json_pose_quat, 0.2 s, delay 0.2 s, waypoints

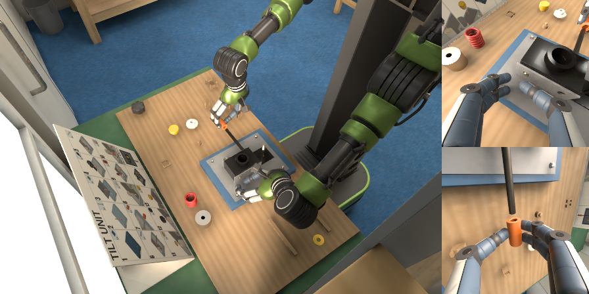R 471 -107 67, 46 0 -89, 89 1 46, 15, tips 0 -17 144, 12 15 146, -12 15 146. L 539 128 61, 34 -62 -70, -89 -47 -2, 13, tips 0 16 145, 12 -15 147, -12 -15 146. Base. Camera 793 457 886, -27 -49 -83, -85 53 -4
{"right": {"position": [0.471, -0.107, 0.067], "rotation": [0.166, 0.684, 0.690, 0.168], "gripper": 0.015, "thumb": [0.000, -0.017, 0.144], "index": [0.012, 0.015, 0.146], "middle": [-0.012, 0.015, 0.146]}, "left": {"position": [0.539, 0.128, 0.061], "rotation": [0.192, 0.788, -0.480, 0.335], "gripper": 0.013, "thumb": [0.000, 0.016, 0.145], "index": [0.012, -0.015, 0.147], "middle": [-0.012, -0.015, 0.146]}, "base": [0.000, 0.000, 0.000]}

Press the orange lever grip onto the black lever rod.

{"right": {"position": [0.473, -0.092, 0.065], "rotation": [0.166, 0.691, 0.685, 0.160], "gripper": 0.001, "thumb": [0.000, 0.005, 0.134], "index": [0.012, -0.006, 0.136], "middle": [-0.012, -0.006, 0.137]}, "left": {"position": [0.536, 0.127, 0.053], "rotation": [0.193, 0.793, -0.475, 0.329], "gripper": 0.022, "thumb": [0.000, 0.016, 0.146], "middle": [-0.012, -0.031, 0.152]}}
